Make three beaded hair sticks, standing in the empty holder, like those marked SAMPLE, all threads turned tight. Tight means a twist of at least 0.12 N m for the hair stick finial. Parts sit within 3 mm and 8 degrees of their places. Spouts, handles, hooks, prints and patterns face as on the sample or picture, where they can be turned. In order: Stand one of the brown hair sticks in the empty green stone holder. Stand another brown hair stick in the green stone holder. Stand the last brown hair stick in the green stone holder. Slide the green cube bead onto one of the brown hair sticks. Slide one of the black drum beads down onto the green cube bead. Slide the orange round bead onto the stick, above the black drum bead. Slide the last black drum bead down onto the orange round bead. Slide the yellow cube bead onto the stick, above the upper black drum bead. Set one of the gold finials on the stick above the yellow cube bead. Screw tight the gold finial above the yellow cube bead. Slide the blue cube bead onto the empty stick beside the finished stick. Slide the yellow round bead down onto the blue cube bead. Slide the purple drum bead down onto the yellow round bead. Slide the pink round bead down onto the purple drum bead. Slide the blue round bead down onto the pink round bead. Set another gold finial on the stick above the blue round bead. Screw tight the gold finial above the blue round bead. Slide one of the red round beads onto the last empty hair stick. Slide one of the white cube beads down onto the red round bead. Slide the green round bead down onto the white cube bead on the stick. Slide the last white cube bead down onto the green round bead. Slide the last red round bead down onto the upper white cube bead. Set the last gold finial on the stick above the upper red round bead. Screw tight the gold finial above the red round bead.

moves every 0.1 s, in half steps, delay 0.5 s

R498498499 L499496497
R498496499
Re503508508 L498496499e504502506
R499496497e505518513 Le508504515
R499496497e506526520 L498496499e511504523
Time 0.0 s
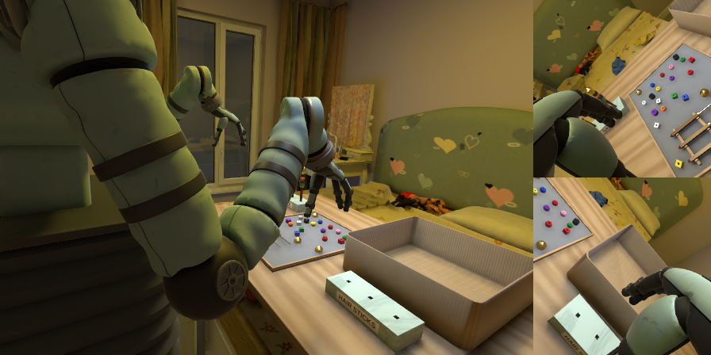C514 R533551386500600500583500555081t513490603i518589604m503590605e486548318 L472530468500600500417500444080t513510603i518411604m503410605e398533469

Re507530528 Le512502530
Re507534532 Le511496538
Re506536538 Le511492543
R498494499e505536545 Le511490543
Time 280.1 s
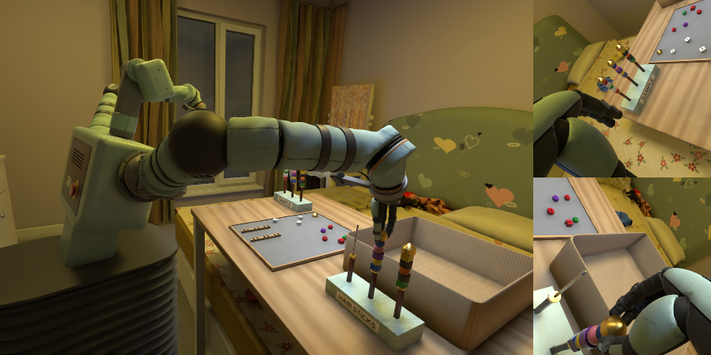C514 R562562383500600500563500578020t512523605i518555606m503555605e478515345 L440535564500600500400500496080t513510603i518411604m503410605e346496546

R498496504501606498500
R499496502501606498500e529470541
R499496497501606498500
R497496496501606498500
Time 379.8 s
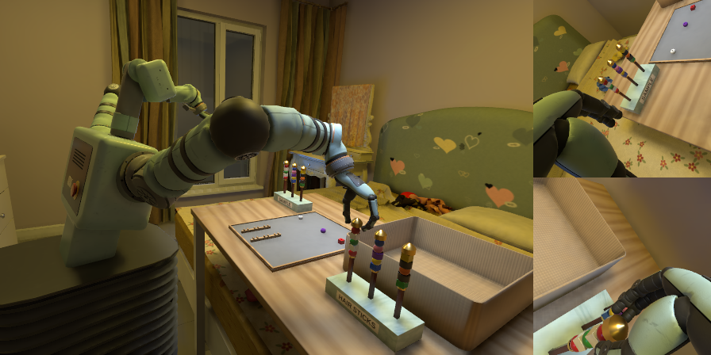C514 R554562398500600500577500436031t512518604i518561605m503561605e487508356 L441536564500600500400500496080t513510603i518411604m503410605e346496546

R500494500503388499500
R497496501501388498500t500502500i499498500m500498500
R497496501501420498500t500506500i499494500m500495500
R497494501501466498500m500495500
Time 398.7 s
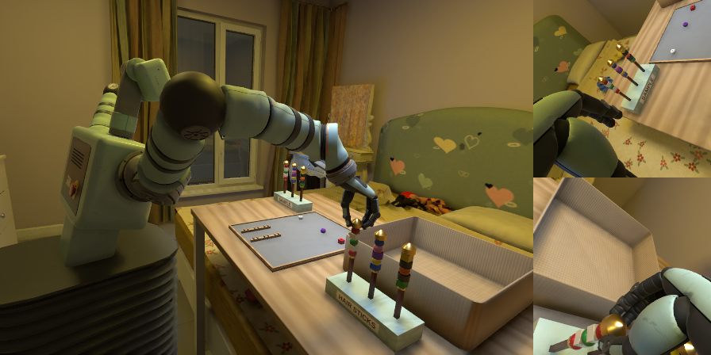C514 R554562398499600500600501492019t512523604i518555605m503554605e474502350 L440536564500600500400500496080t513510603i518411604m503410605e346496546

R495496496500514500500t500499500i500501500m500501500
Rt500499500i500502500m500502500
Rt501498500i500502500m500503500
Rt501498500i500503500m500503500
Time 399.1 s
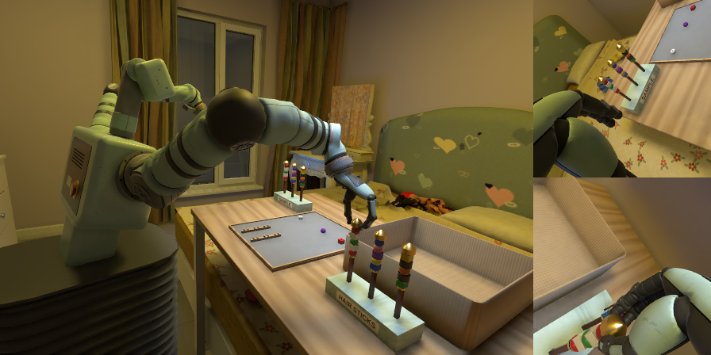C514 R554562398500600501565500424019t512523604i518555605m503554605e488507358 L440536564500600500400500496080t513510603i518411604m503410605e346496546

Rt500496500i500504500m500504500
Rt500497500
hold
Rm500501500
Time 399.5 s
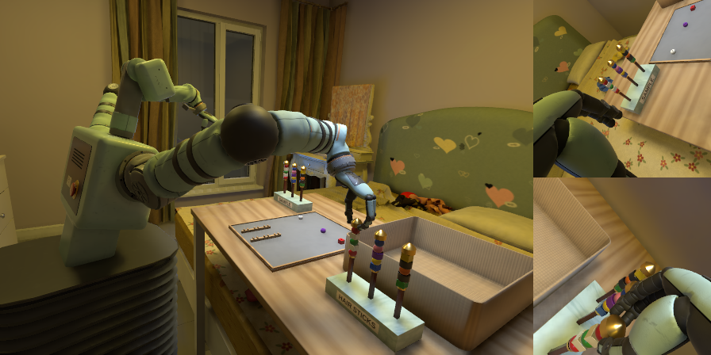C514 R554561398500600501555500416023t511521605i518557606m503556605e493512359 L440535564500600500400500496080t513510603i518411604m503410605e346496546

Rt501500500
hold
hold
R498498499498464499500
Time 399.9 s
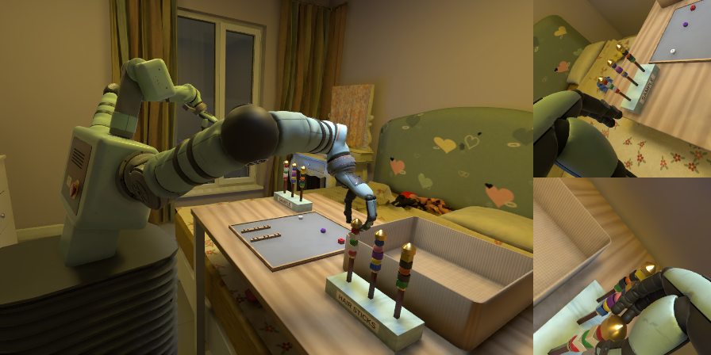C514 R554562398500600501555500416030t512518605i518561606m503560605e493512359 L440536564500600500400500496080t513510603i518411604m503410605e346496546

R496498498497424501500e442446482
R495494496500408500500
R495494496502406501500
R497496496502406501500
R498496499500404500500
R500496500500404500500
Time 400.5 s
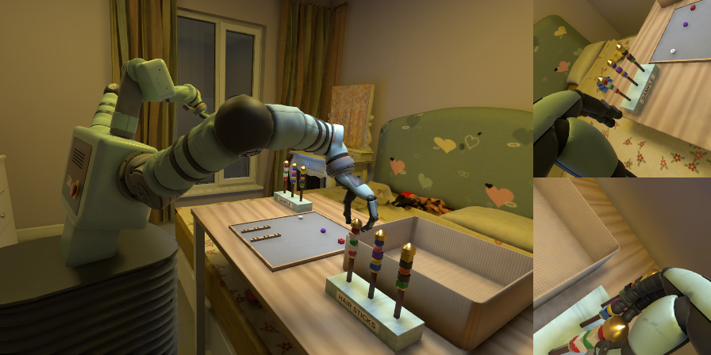C514 R554562398500600500570500428030t513518604i518561606m503561605e491509359 L441536564500600500400500496080t513510603i518411604m503410605e346496546

R501496498502406501500
R498496499502406501500
R498496499500404500500
R498496499500404500500
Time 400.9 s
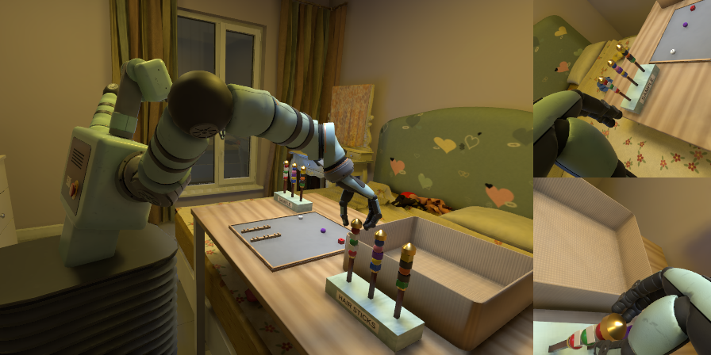C514 R554562398499600499600501492030t513518604i518561606m503561605e476502352 L440535564500600500400500496080t513510603i518411604m503410605e346496546

R497498501500408500500t500502500i500496500m500498500
R496496503501440498500t500505500i500493500m500495500
R496494503501478498500t500505500
Rt500505500i500494499m500495500
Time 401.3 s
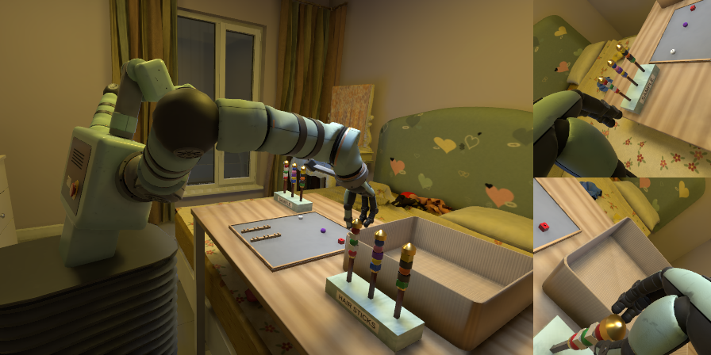C514 R554562398499600500580501560030t513518604i518561606m503561605e473508346 L440535564500600500400500496080t513510603i518411604m503410605e346496546

Rt500501500i500497499m500499500
R496496498t500505499i499495499
Rt501509497i499493498m500499499
Rt501510497
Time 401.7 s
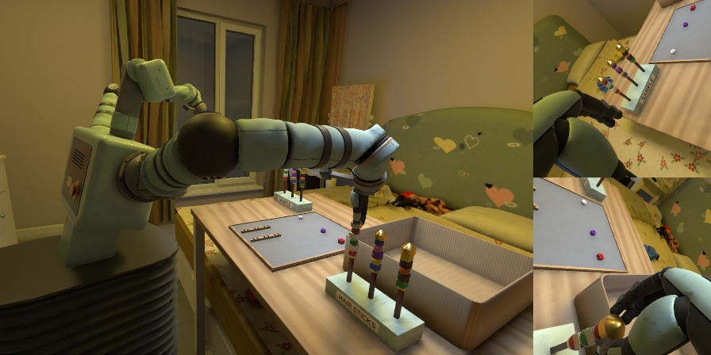C514 R554562398500600500538500592024t513520605i518556606m503558605e480516346 L441536564500600500400500496080t513510603i518411604m503410605e346496546

R497496501500504500500t501510498i500491498m500497499
R498496499500536500500t501510498e486496493
R498498499498574499500
R496496498498592499500t502511497i499491497
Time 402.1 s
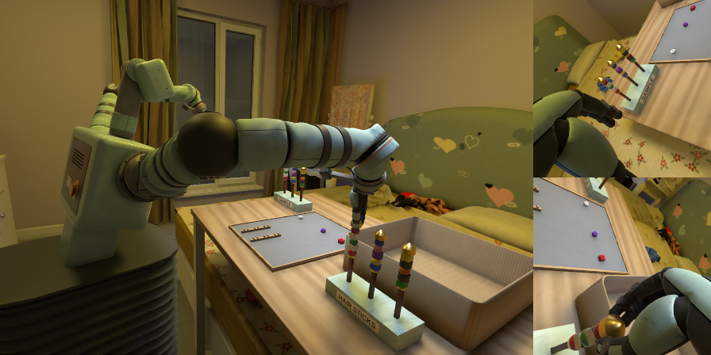C514 R554562398500600500538500593021t512522605i518555606m503555605e480516346 L440535564500600500400500496080t513510603i518411604m503410605e346496546

R496496500500594500500e475456510
R499498502501594498500
R499496502501596498500
R498496499501596498500e523472531
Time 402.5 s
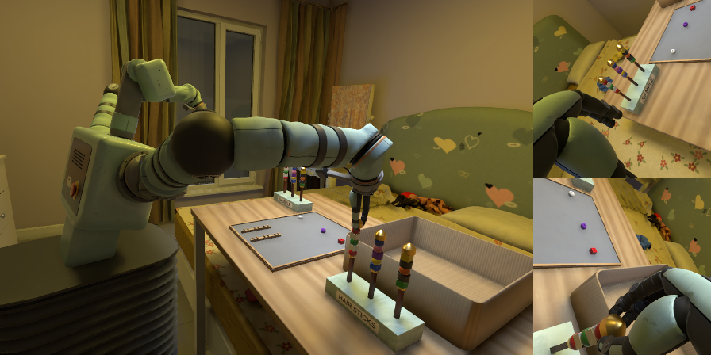C514 R554562398500600499556501583019t512523604i518554606m503554605e479515346 L441536564500600500400500496080t513510603i518411604m503410605e346496546

R499496497501596498500
R499496497501596498500
R499496497501596498500
R498496499501592498500
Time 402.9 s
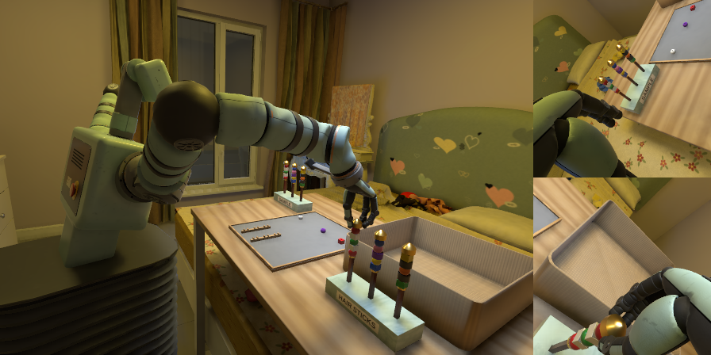C514 R554562398499600499596501526018t512523604i518554606m503554605e473506348 L440535564500600500400500496080t513510603i518411604m503410605e346496546

R497496501498588499500t503510498
R497496496498560499500t501504499i500496499m500499500
R499496493501524498500t500499500i500501500m500501500
R495496496500506500500t500499500
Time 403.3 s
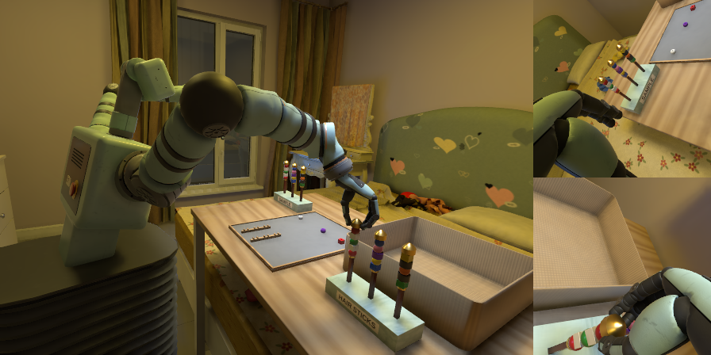C514 R554562398500600500589500455019t512523604i518554606m503554605e480502355 L440535564500600500400500496080t513510603i518411604m503410605e346496546

Rt500499500i500502500m500502500
Rt500498500i500502500m500503500
Rt500496500i500504500m500504500
Rt501496500i500505500m500504500
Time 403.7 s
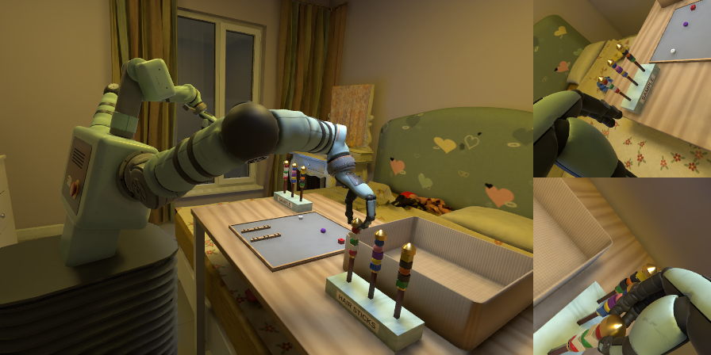C514 R554562398500600500555500416019t512522604i518554606m503554605e493511360 L441536564500600500400500496080t513510603i518411604m503410605e346496546

Rt501498500m500503500
Rm500502500
Rt501500500
hold
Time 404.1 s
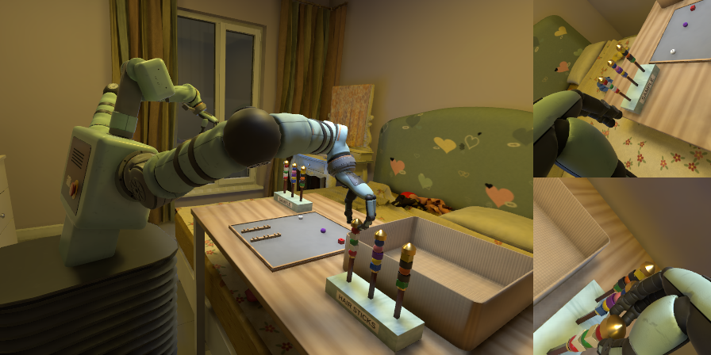C514 R554562398500600499554500416024t511520604i518557606m503557605e494513360 L440535564500600500400500496080t513510603i518411604m503410605e346496546

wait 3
R495496496
R494496493
hold
hold
R496498498
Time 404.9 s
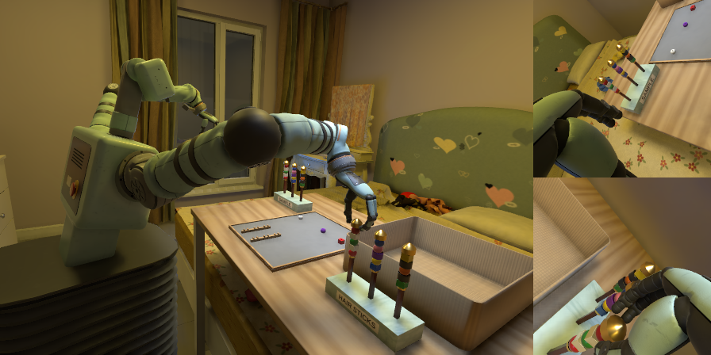C514 R554562398500600499554500416031t513517604i518561606m503561605e494513360 L440536564500600500400500496080t513510603i518411604m503410605e346496546

hold
R496498498500472500500
R496498498503434499500
R495494497503414499500
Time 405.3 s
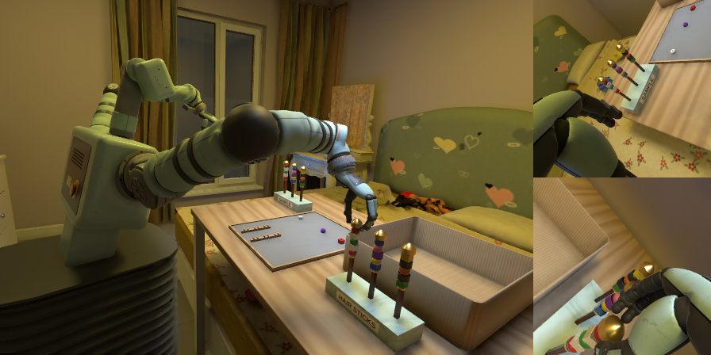C514 R554562398500600499554500416031t513517604i518561606m503561605e493512360 L440535564500600500400500496080t513510603i518411604m503410605e346496546

R495494497503406499500e438478466
R498496499502404501500
R500498500500404500500
R499496502500404500500
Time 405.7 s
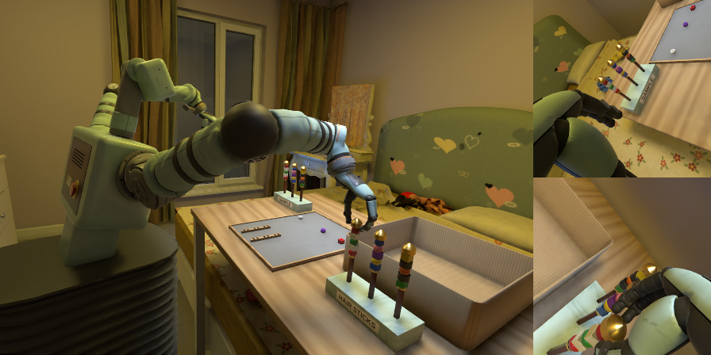C514 R554562398499600499561500421031t513517604i518561606m503561605e491509360 L441536564500600500400500496080t513510603i518411604m503410605e346496546

R497496501502404501500
R498496499503404499500
R498496499501404498500
R498496499498404499500
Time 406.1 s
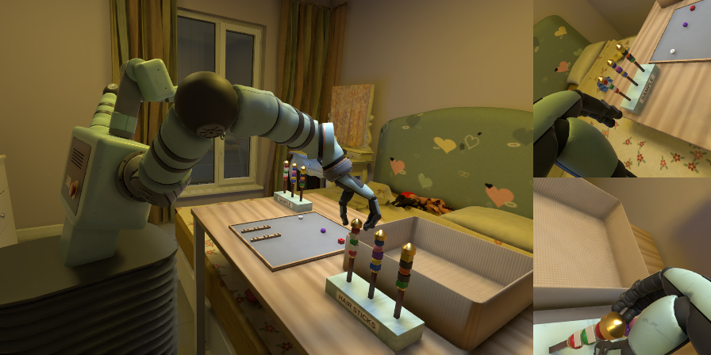C514 R554562398500600500598501478031t513517604i518561606m503561605e477502353 L440536564500600500400500496080t513510603i518411604m503410605e346496546

R497498501498404499500i500497499
R498496504501428498500t500505500i500493499m500496500
R496494503501468498500
R496494500500492500500m500496500
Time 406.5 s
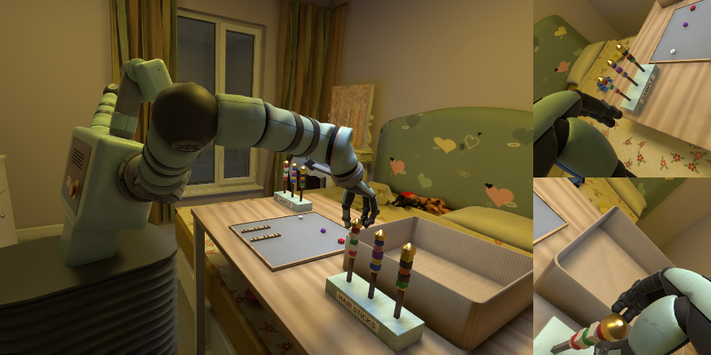C514 R554562398499600501587500548031t513517604i518561606m503561605e473508346 L440536564500600500400500496080t513510603i518411604m503410605e346496546

Rt500504500i500496500m500496500
Rt500499500i499501500m500496500
Rt500501500i499500500m500501500
R497498501t501506499i499497499m501500500
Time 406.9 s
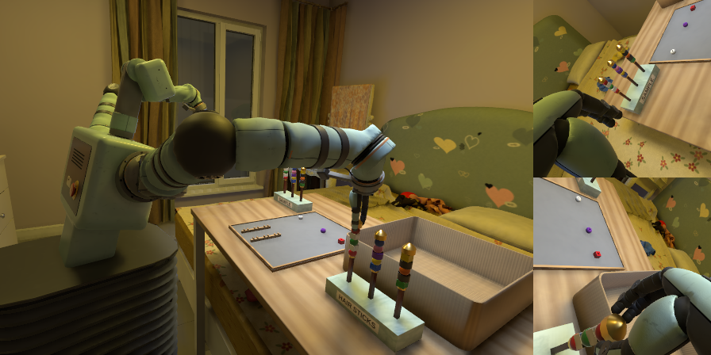C514 R554562398500600500540500592028t513518604i518558605m503560605e480516346 L441536564500600500400500496080t513510603i518411604m503410605e346496546

Rt501510498i500494499
R498498499500526500500t501507498i500496499
R498498499500566500500t500507498i500494498m500497499e470486488
R496496498500588500500
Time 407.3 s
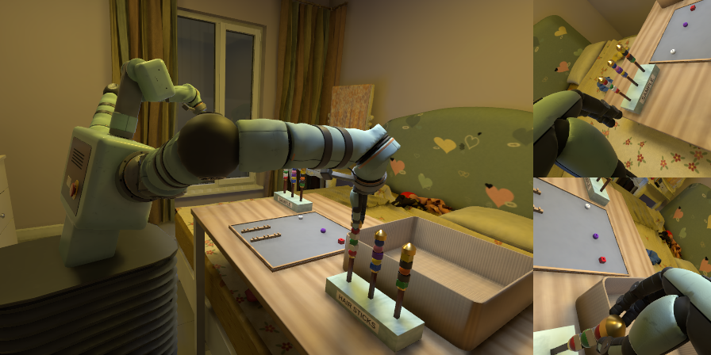C514 R554562398500600501536499593021t513521605i518555605m503555605e481516347 L440535564500600500400500496080t513510603i518411604m503410605e346496546

R496496498500594500500t501508499i500493499
R497496501500596500500t502510498m500497499
R499496502500594500500e500456529
R500498500500594500500i499493498
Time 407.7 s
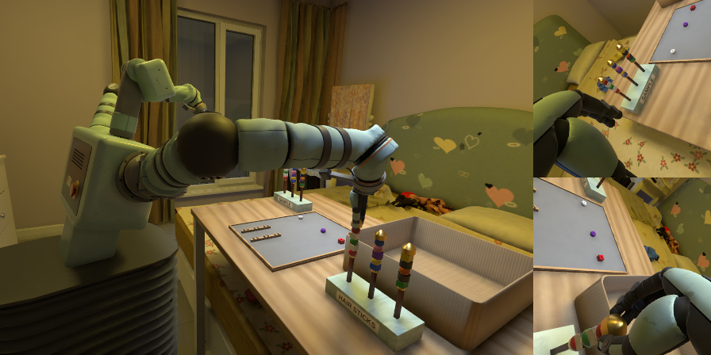C514 R554562398500600500544500590019t513523604i518555605m504556605e479515346 L440536564500600500400500496080t513510603i518411604m503410605e346496546

R499498497501596498500
R499498497499598497500t503510497e546496533
R499496497500598500500
R499496497500594500500
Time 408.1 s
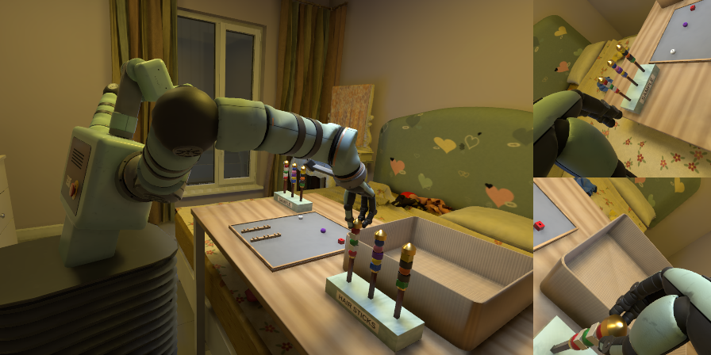C514 R554562398499600500592501540019t512523604i518554605m504555605e473506347 L440535564500600500400500496080t513510603i518411604m503410605e346496546

R498498499500592500500
R496498498501572498500t501505499i500496499m500499500
R498496495501534498500t499500500i500499500m500501500
R495496496t500499500i500501500
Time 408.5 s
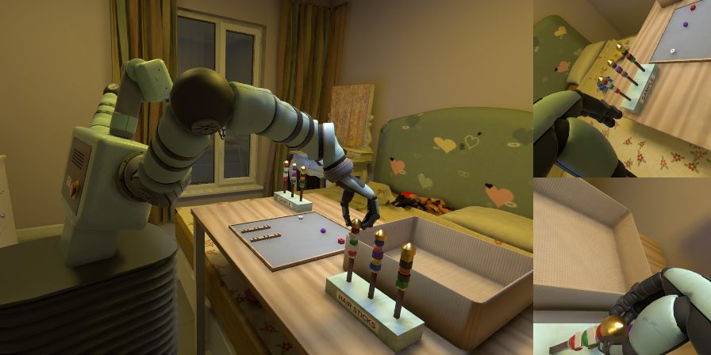C514 R554562398500600500595500470019t512523604i518554605m504555605e478501354 L440536564500600500400500496080t513510603i518411604m503410605e346496546

Rt500499500i500502500m500502500
Rt501498500i500503500m500503500
Rt501498500i500503500m500503500
Rt500496500i500504500m500504500
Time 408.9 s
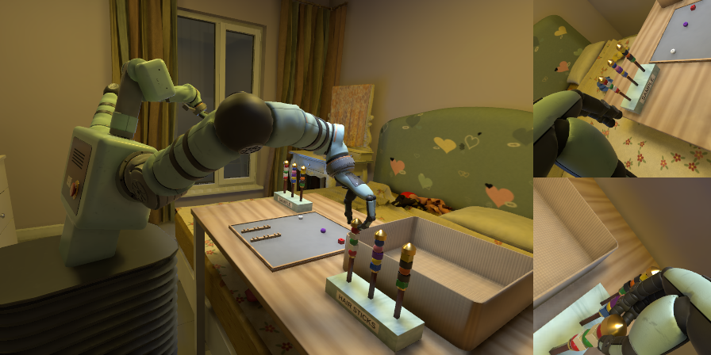C514 R554562398500600500557500418019t512523604i518554605m504555605e492509360 L440536564500600500400500496080t513510603i518411604m503410605e346496546

Rt500497500
hold
hold
hold
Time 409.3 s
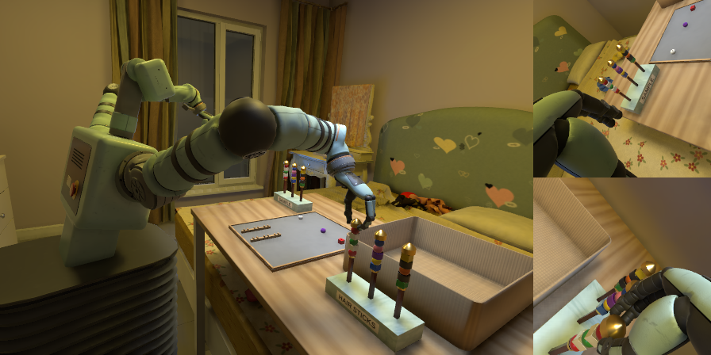C514 R554562398500600501554500416023t512521604i518557606m504557605e492510360 L440535564500600500400500496080t513510603i518411604m503410605e346496546

hold
R496498498498460499500
R496498498497418501500
R495494496499404502500
R497494496502402501500
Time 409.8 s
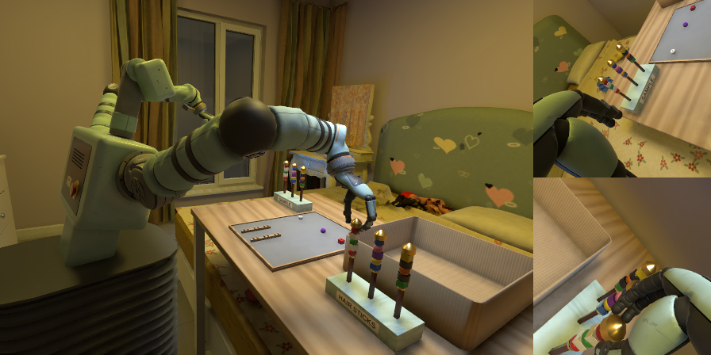C514 R554562398500600501554501416031t512517604i518561606m504561605e492510360 L440535564500600500400500496080t513510603i518411604m503410605e346496546

R498496499502402501500
R500496500500402500500
R500496500502404501500
R498496499502404501500
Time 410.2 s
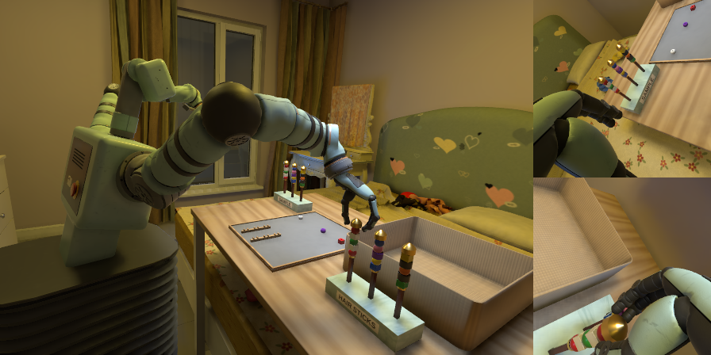C514 R554562398499600499583500444031t512517604i518561606m504561605e486505358 L440536564500600500400500496080t513510603i518411604m503410605e346496546

R498496499501402498500
R498496499500402500500
R498496499500400500500
R497496501501406498500t501503500i500496500m500498500
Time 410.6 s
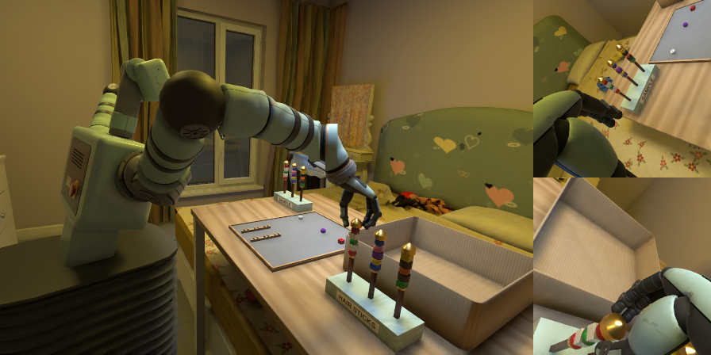C514 R554562398499600499599501515031t512517604i518561606m504561605e474502351 L440536564500600500400500496080t513510603i518411604m503410605e346496546

R496494503501444498500t501505500i500494500m500495500
R496494503500480500500t500505500i500494500
Rt500504500i500495500m500495500
Rt500499500i500499500m500495500
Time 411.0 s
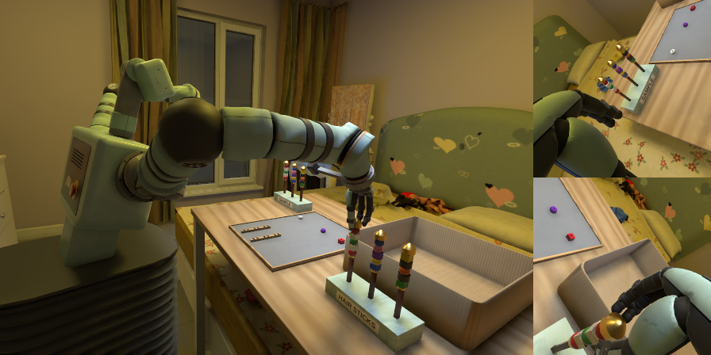C514 R554562398499600499563501578031t512517604i518561606m504561605e475511345 L440535564500600500400500496080t513510603i518411604m503410605e346496546

Rt501505499i499496499m500499500
Rt501511497i499492497m500499499
Rt502516496i499490497m500498499
R498496499500508500500m500498499
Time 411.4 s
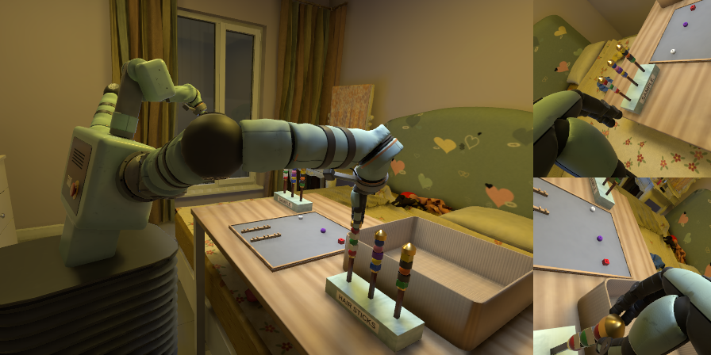C514 R554562398500600500532500595022t513521604i518556606m504556605e482516347 L440536564500600500400500496080t513510603i518411604m503410605e346496546

R498496499498542499500i500489497m500497499e480496491
R496498498498578499500i500488496
R496498498500594500500
R496496498501598498500
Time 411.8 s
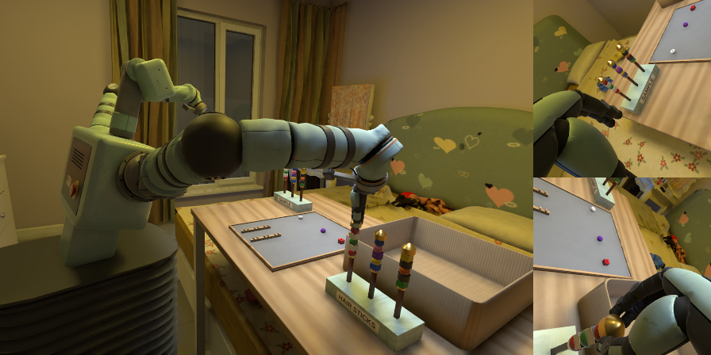C514 R554562398500600500532500595019t513522604i518555605m504554605e482516347 L440535564500600500400500496080t513510603i518411604m503410605e346496546

R498496499501598498500e485450522
R500498500500596500500
R500498500500596500500
R498496499499598497500
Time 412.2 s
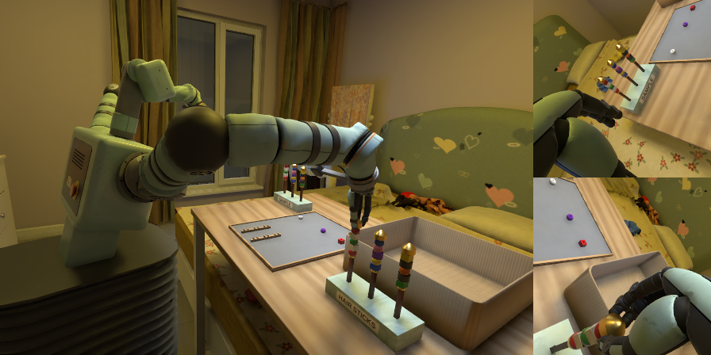C514 R554562398499600499567501574018t512523604i519554605m503553605e477514345 L440535564500600500400500496080t513510603i518411604m503410605e346497546

R498496499499598497500e551502533
R499496497501598498500
R499496497501594498500
R496496498501586498500t504513497i498490497
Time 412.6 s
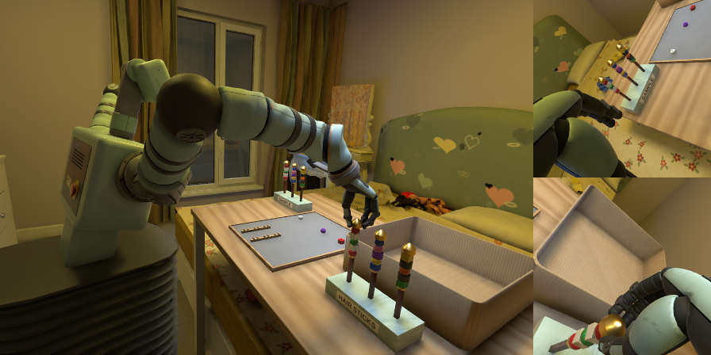C514 R554562398499600499599501510018t512523604i519554605m503553605e473503350 L440535564500600500400500496080t513510603i518411604m503410605e346496546

R497496496499560497500t502506499i499496499m500499500
Rt501500500i501500500m500501500
R495496496500506500500t500499500i501501500
Rt501498500i500502500m500502500
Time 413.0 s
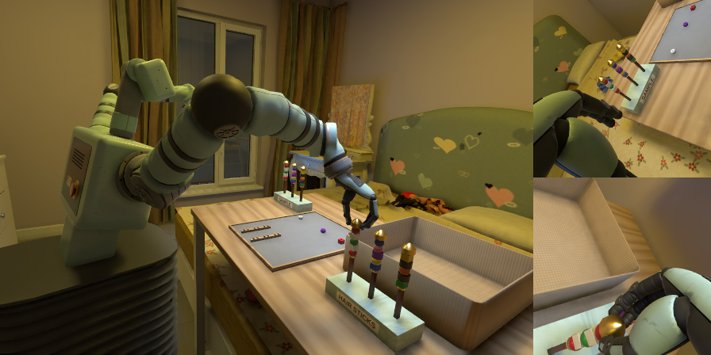C514 R554562398499600500580500440018t511523604i519554605m503554605e483502357 L440536564500600500400500496080t513510603i518411604m503410605e346496546

Rt501498500i500503500m500502500
Rt501496500i500504500m500504500
Ri499505500m500505500
Rt501498500
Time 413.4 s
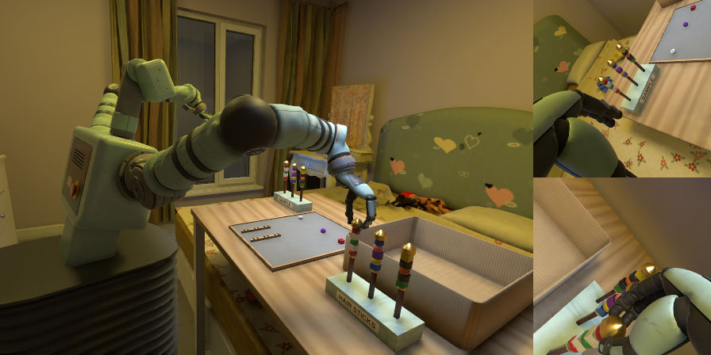C514 R554562398500600499555500416020t511522604i519555605m503555605e492509361 L440536564500600500400500496080t513510603i518411604m503410605e346496546

hold
hold
hold
R496498498501466498500e477482487
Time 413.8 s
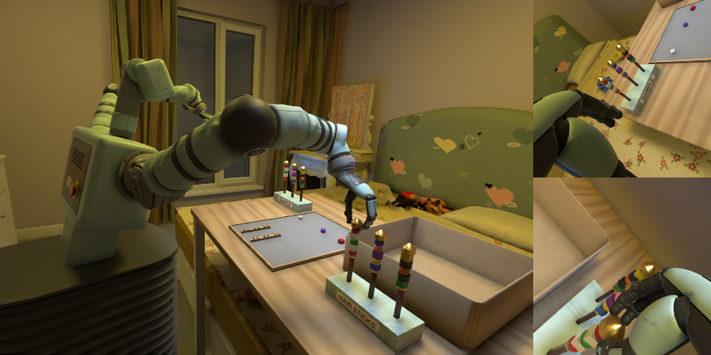C514 R554562398500600499554500416027t512519604i519558605m503558605e492509361 L440536564500600500400500496080t513510603i518411604m503410605e346496546

R496498498501432498500
R493494497500418500500
R495496497500412500500
R498498499502410501500
R498500499502408501500
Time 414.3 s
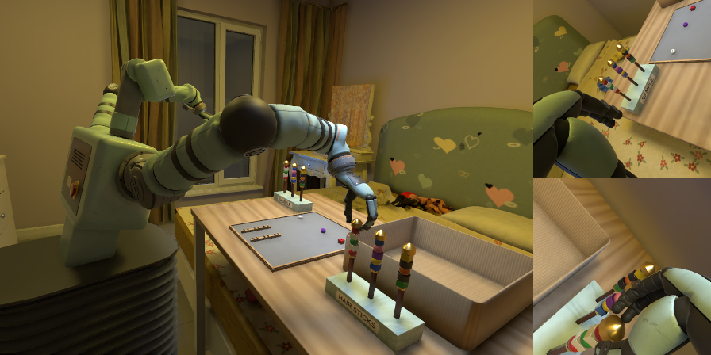C514 R554562398500600499557500418031t512518604i518561605m503561605e492509361 L440536564500600500400500496080t513510603i518411604m503410605e346496546

R498500499500408500500
R498498499500408500500e487534467
R497496501500408500500
R497496501500410500500
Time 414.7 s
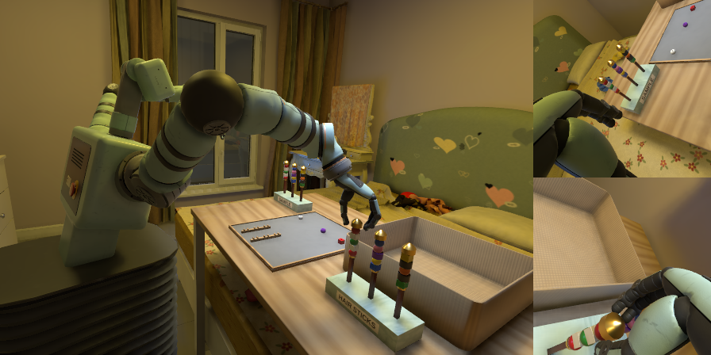C514 R554562398500600499595499468031t512518604i518561605m503561605e480501355 L440535564500600500400500496080t513510603i518411604m503410605e346496546

R500496500500436500500
R500496500501472498500
hold
R496496500
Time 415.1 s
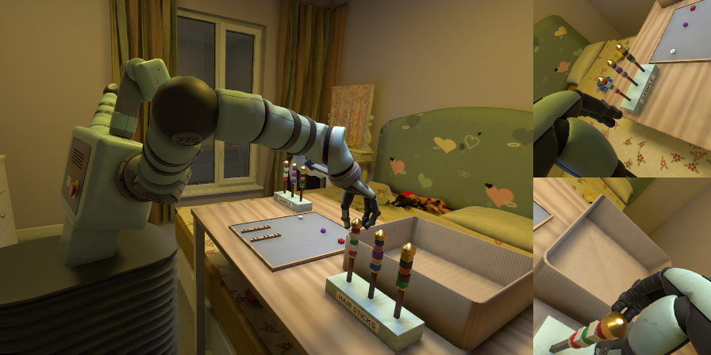C514 R554562398500600500593500537031t512518604i518561605m503561605e472504348 L440536564500600500400500496080t513510603i518411604m503410605e346496546

hold
hold
hold
R500498500
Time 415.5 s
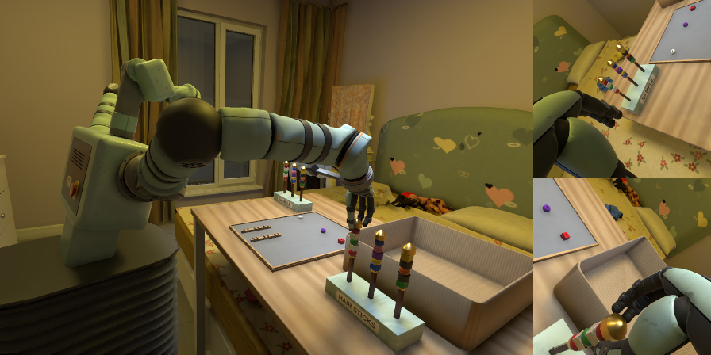C514 R554562398501600501573499569031t512518604i518561605m503561605e474511345 L441536564500600500400500496080t513510603i518411604m503410605e346496546

hold
hold
R496496498499500502500
Rt500504500i499497500m500498500
Rt500506500i499491500m500492500
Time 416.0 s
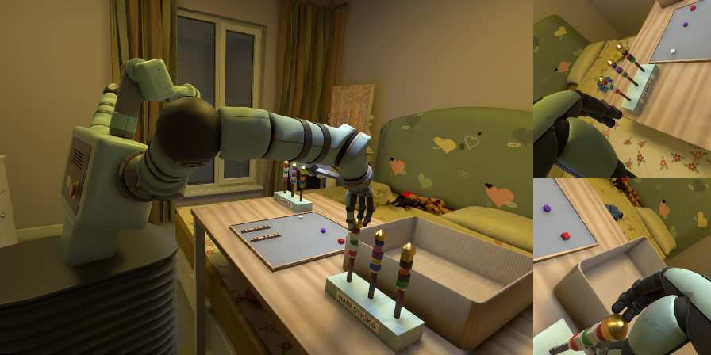C514 R554562398501600500573499568031t512518604i518561605m503561605e474511345 L440535564500600500400500496080t513510603i518411604m503410605e346496546

Ri500495500m500490500
Rt500505500i500494500m500495500
Rt500501500i500498500m500501500
R498496499t501510497i500492498m500499499
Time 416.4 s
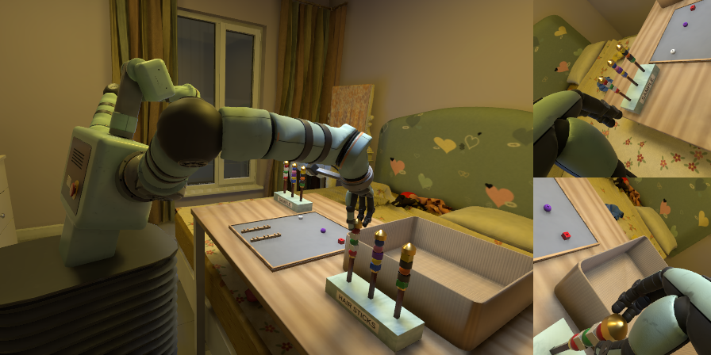C514 R554562398500600500573500568031t512518604i518561605m503561605e475511345 L440535564500600500400500496080t513510603i518411604m503410605e346496546

Rt502520493i499487495m500495497
Rt502522492i499485494m500493497
R497496501500504500500t502516495i499488496m500495498
R497496501498524499500
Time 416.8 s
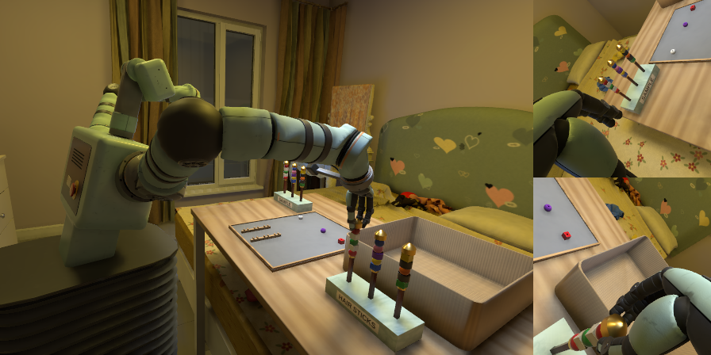C514 R554562398500600500573500568020t512522605i518555606m503554605e475511345 L440535564500600500400500496080t513510603i518411604m503410605e346496546

R496496498498546499500
R496494500500556500500
R497494501500558500500e499476515
R498496499501558498500
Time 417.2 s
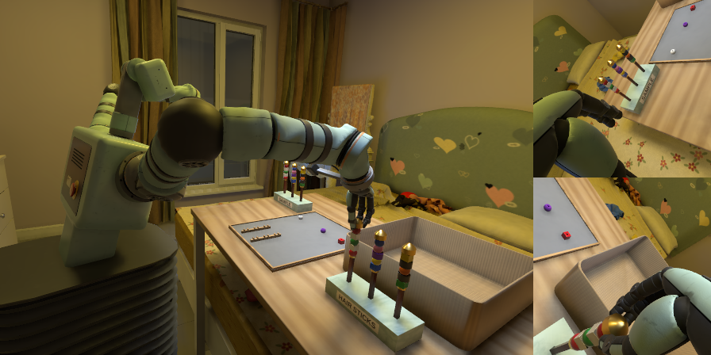C514 R554562398500600500573500568017t512524604i517554605m503554605e475511345 L440536564500600500400500496080t513510603i518411604m503410605e346496546

R498496499501556498500
R498494499500556500500
R498496499500558500500
R498496499500558500500
